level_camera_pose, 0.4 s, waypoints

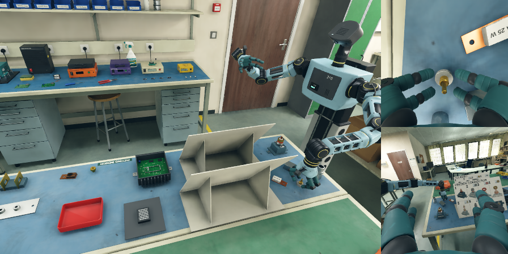R 384 391 1284, 21 7 -97, -97 13 -20, 112, tips 19 -66 131, 19 66 131, -19 66 131, -19 -66 131. L 559 777 719, -2 100 1, -52 -2 85, 30, tips 19 23 109, 19 -23 110, -19 -23 109, -19 23 109. Base. Camera 781, 2 55 84, 100 -4 0
R596598571521507403403513480112t500500500i500500500m500500500r500500500 L640694430498600501448498585030t500500500i500500500m500500500r500500500 B500500500

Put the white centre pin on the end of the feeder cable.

L640698430500600500448500585030
